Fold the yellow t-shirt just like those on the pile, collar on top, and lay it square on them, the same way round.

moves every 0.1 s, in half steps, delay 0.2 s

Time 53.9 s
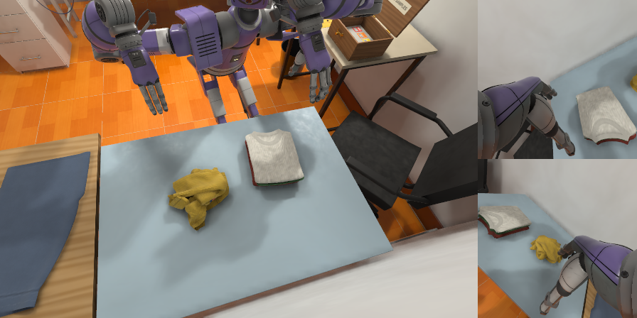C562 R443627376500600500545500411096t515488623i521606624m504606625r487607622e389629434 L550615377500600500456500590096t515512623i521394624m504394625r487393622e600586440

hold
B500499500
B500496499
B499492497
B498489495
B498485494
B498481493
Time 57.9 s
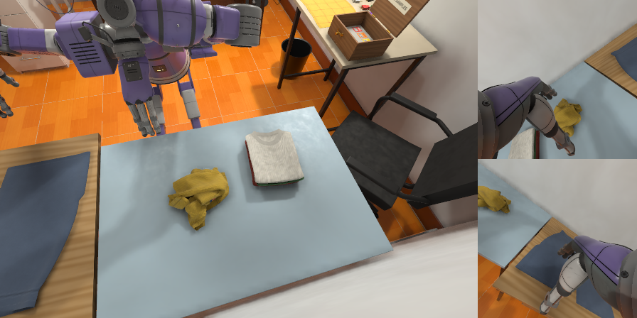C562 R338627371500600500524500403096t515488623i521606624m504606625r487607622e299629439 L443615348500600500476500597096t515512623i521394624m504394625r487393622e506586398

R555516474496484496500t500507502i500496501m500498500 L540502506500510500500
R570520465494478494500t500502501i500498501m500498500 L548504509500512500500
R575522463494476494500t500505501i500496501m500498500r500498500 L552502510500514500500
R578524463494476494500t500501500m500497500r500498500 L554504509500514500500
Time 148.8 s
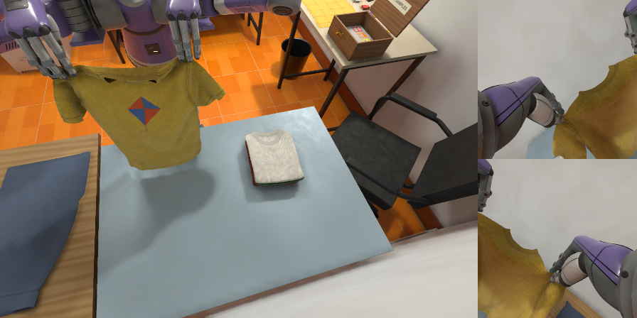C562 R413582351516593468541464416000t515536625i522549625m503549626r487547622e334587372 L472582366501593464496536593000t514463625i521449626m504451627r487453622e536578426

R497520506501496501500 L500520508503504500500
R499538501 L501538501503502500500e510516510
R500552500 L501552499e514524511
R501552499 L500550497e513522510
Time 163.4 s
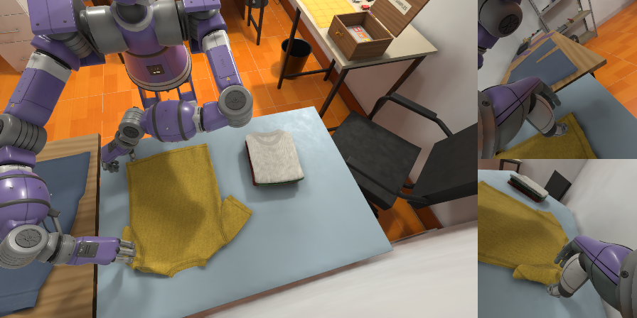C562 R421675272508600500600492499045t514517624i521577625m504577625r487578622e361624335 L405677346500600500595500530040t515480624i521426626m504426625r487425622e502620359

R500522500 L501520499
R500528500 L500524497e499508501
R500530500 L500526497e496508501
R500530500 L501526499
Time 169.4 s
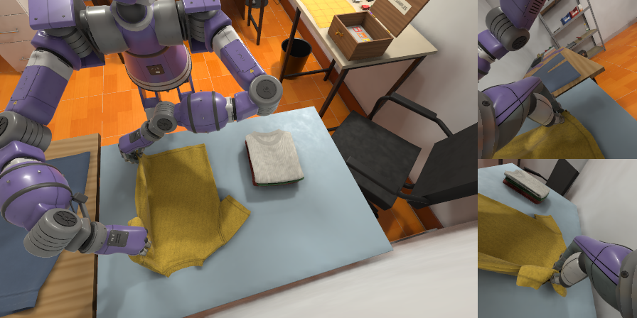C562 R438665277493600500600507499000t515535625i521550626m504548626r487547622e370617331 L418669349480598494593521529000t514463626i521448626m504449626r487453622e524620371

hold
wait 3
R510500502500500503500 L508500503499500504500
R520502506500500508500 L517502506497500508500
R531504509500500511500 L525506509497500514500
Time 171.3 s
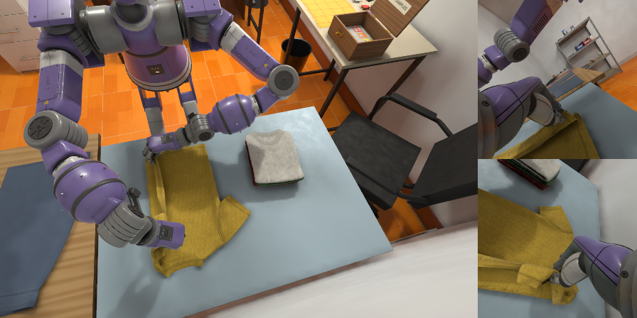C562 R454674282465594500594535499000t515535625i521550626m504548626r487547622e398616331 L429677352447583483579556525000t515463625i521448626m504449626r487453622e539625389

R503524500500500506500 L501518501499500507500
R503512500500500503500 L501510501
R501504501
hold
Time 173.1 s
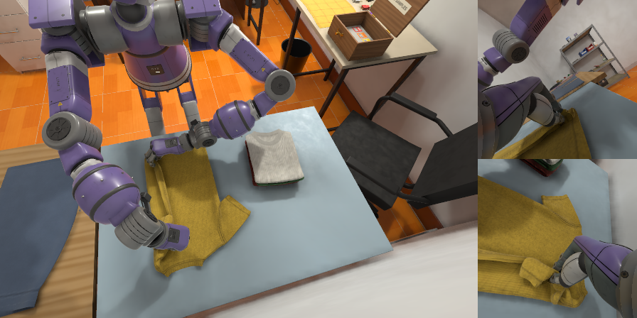C562 R453681282460591500591540499000t515535625i521550626m504548626r487547622e402618332 L428681352441579481575562523000t515463625i521448626m504449626r487453622e537627388

R500498500
Rt501512496i500496498m500499498r500503500 L500498500t501488496i500507497m500501498r500498500
R500496500t501503498i500507501m500508499r500511501 L500496500t501498498i500495500m500494499r500492500
Rt500495499i500513500m500513500r500514501 Lt500507499i500489500m500488500r500488500
Rt500493499i500515500m500516500r500514500 Lt500510499i499488499m500487500r500485500
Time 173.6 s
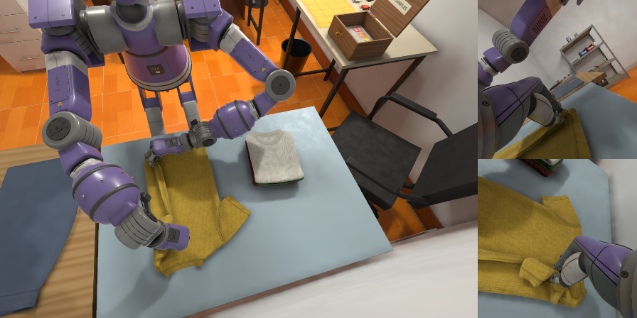C562 R453681282459591500591541499000t515535625i521550626m504550625r487550622e402618332 L428681352441579481575562523000t515462625i522447626m504447625r487450622e537627388

Rt500492500i500514499r500510499 Lt500510500i500490499
Rt500496500i500506499 Lt500505500i500495500m500496500r500493500
hold
hold
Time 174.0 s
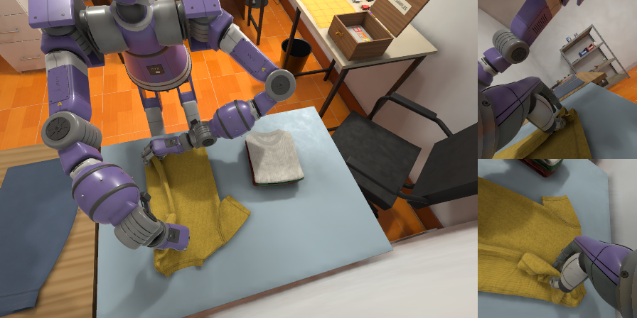C562 R453681282460591500591540499023t515528624i521567626m504565625r487565622e402618332 L428681352441579481575562523022t515472624i521435625m504434625r487435622e537627388

Li500501500
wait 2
R507486501500500497500t500499500i500501500m500501500r500502500 L508488503503500494500t500501500i500498500m500499500r500498500
R513472504500500492500t500497500i500503500m500503500r500504500 L518476504503500489500t500502500i500497500m500497500r500497500
R513456504500502489500t500496500i500504500m500504500r500504500e470480493 L528462506506498483500t500504500i500496500m500496500r500496500
R507446504500504486500e461476488 L535452507509494480500t500502500i500498500m500498500r500498500
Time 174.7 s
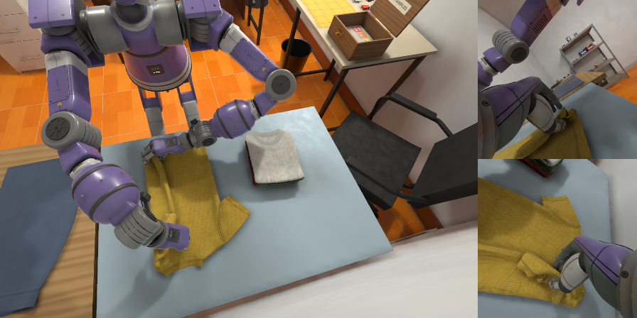C562 R455679282461592500592539499024t515528624i521566625m504566625r487567622e400617332 L429679352443580482577559524024t515473624i521434626m504434625r487433622e539625389

R499438507499506484500t500497500i500503500m500503500r500503500 L537446509509490480500t500503500i500497500m500497500r500497500
R491438508499508484500t500497500i500503500 L535444507509488480500
R484438510500508486500m500502500r500503500 L534444506509486480500t500503500i500497500m500497500r500497500
R481442515500508486500t500497500i500503500m501503500 L535444505509486480500
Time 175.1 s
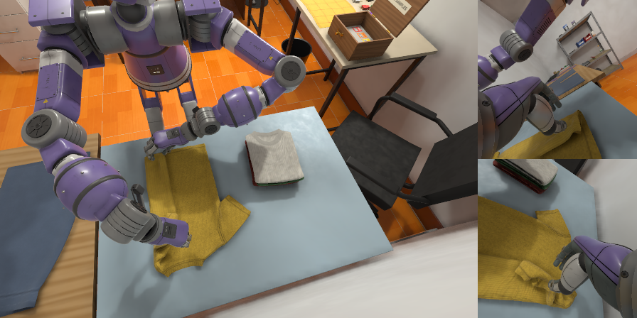C562 R456667283471596500596529496032t515524624i521570625m504571625r487571622e390612329 L437669354456589484583547531031t515476624i521430626m504430625r487429622e545619396

R479446518500508486500r500502500 L537446503507486482500t500503500i500497500m500497500r500498500
R477450517500508486500t500498500m500502500 L537450503507486482500
R476458518499508487500 L538454502507486485500t501502500r500498500
R477464520499508490500 L542460500507486487500
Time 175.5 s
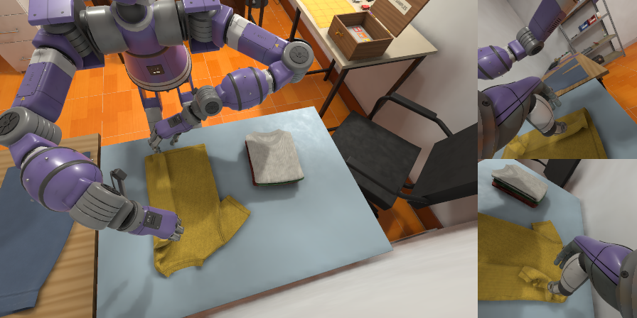C562 R452655287481598501598519490038t514521624i521574625m504574625r487574622e377610329 L445657355471595486584532543037t514479624i521427626m504427625r487427622e548611401

R476466521500506492500e453488507 L545464498507488490500t500501500
R474468522500506494500 L548466495506490492500
R473468524501506496500 L551466492506490494500
R471470525501504496500 L551468489504490496500
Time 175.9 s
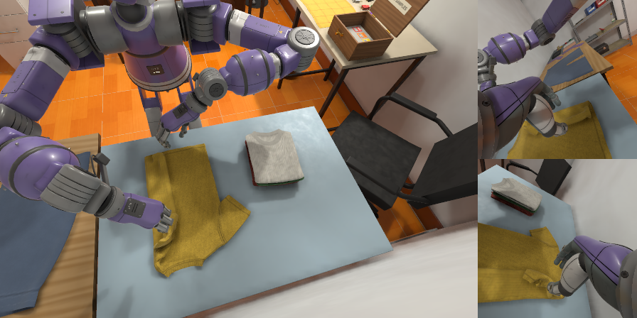C562 R447646291489599501598511484039t514520624i521574625m504574625r487574622e366608331 L455649355481597488582522552039t515480624i521426626m503426625r487425622e551603407

R469470528500504494500 L554468484504490493500
R467474529499504496500 L553470482504490493500
R463476531499506496500 L557472481506488494500
R464478532500506494500 L558476479506488494500
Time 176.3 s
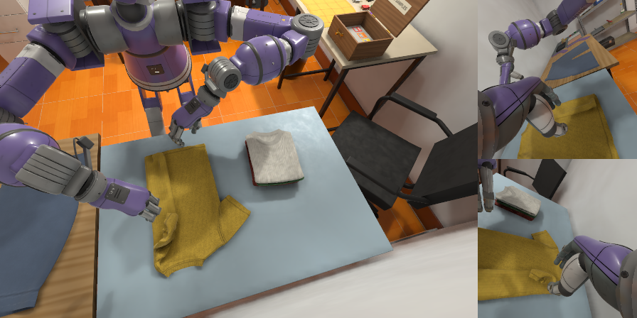C562 R441640297493600501598507481039t514520624i521574625m504574625r487574622e356607333 L467642352486599490579517559040t515481624i521426626m503426625r487425622e553599415

R463482534501504496500 L560478475504490493500
R459484535501504496500 L563478472504490493500
R456486538500506494500 L563482470504490493500
R456490538499506496500 L563484470504488493500e501490504
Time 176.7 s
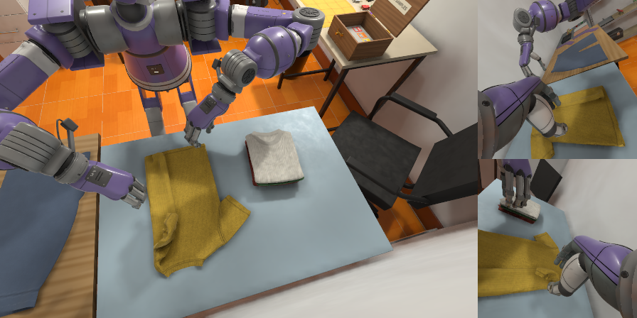C562 R433636304496600500597504477039t514520624i521574625m504574625r487574622e345607338 L480637347491599493574512566040t515481624i521426626m503426625r487425622e554598419

R464494532500504497500e456492529 L551490475506490494500e500488503
R474498522500502497500 L537494483504494496500
R489498511 L520498489
R497500503
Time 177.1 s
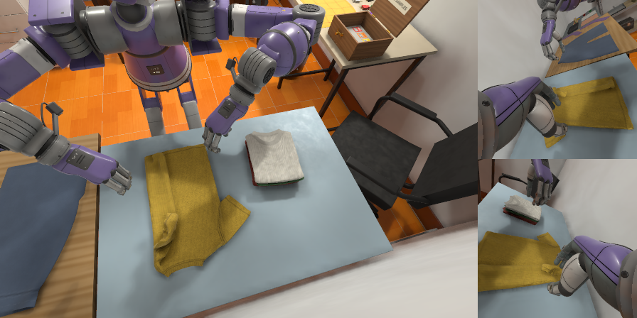C562 R424633311499600499596500473039t514520624i521574625m504574625r487574622e335606345 L492634342495600496569506572040t515481624i521426626m503426625r487425622e554596420

hold
hold
R504510490500498500500 L506506489
R510522479501494499500i500501500r501499500 L512512475
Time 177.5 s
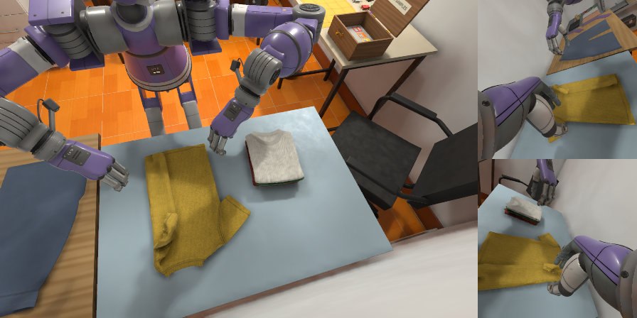C562 R423633312500600499596500473039t514520624i521574625m504574625r487574622e335606345 L494634341496600496569505572040t515481624i521426626m503426625r487425622e554596420

R517534463501492499500t501505500i500498500m500499500 L519520459501502499500
R522542454500490497500t501501500i500499500m500498500r500499500 L526526449501504499500
R525546451499488499500t501503500m500499500 L527526445501504499500
R525546451499488499500t501506499i500497500m500497500r500499500 L527526445500502497500
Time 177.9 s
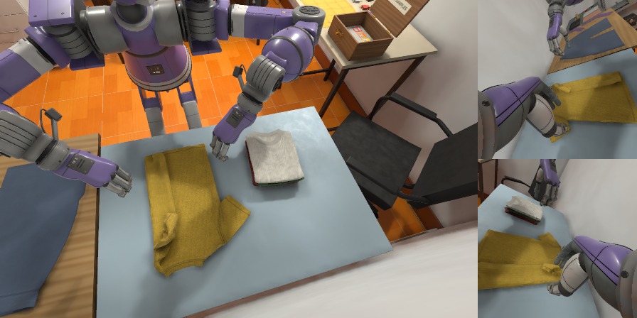C562 R426639307501600500597499478036t515522624i521573625m504574625r488573622e339610342 L497637334497600497570505571040t515481624i521426626m504426625r487425622e553597414

R525546451500490497500t500500501i500501500m500499500 L529526444500502497500
R525546451499490496500t500503500i500498500m500498500r500498500 L529528444501504499500
R525546451497488497500t499498500 L527528445501504499500e485506456
R523544452499488499500m500498500r500498500e547514482 L527526445500502497500e482504456
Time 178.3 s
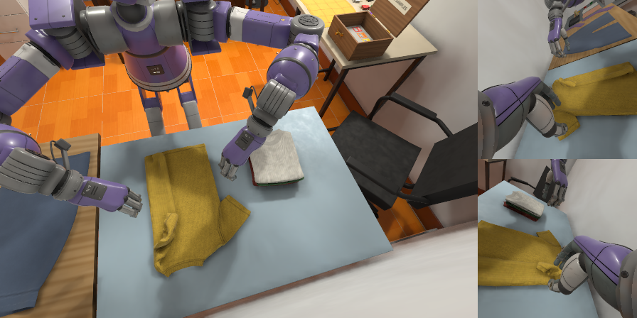C562 R432649296503600501599497486032t516524624i521572625m504571625r488573622e348615338 L503642322498600498572503570040t515481624i521426626m503426625r487425622e551600405

R523546452499488499500t500502500m500499500 L527526442500502497500e479508453
R523544452497490497500t500507499i500498500m500499500r500499500 L527526445501502499500e478510455
R520540461499492499500t500499500i500501500 L522522456501502499500
R514524472499494499500t500498500i500499500 L514516469
